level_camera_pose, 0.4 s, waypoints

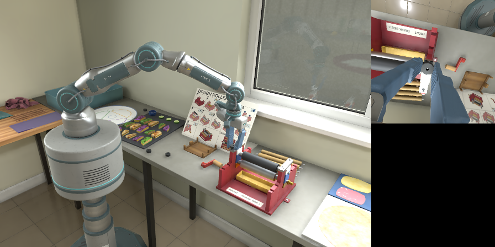R 203 647 1131, 0 100 1, -69 -1 73, 25. Base. Camera 838, 0 43 90, 100 0 0
R551662533500600501431499573025 B500500500

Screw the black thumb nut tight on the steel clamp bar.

R553662534500600500505500600015
